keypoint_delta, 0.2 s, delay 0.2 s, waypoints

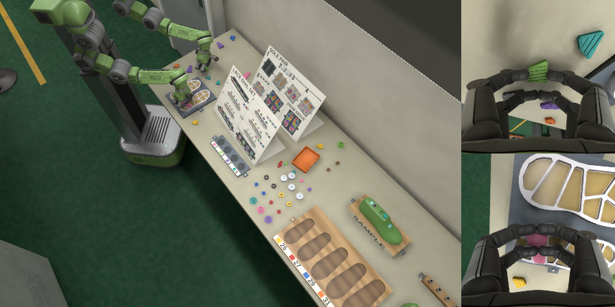R -387 1567 1183, -11 99 12, 66 -2 75, 0, tips 18 -10 129, 18 6 129, -18 8 125, -18 -8 125. L -291 1585 1449, -18 98 8, -40 0 -92, 23, tips 18 18 131, 18 -20 131, -18 -6 130, -18 6 131. Base. Camera 1593, -7 88 48, 100 8 0

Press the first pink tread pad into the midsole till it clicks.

R501511498487497501493498507t500499501i500502500m500501504r500499505 L502494498505500514493500487t500497498i500504498m500502498r500497499 B500500500
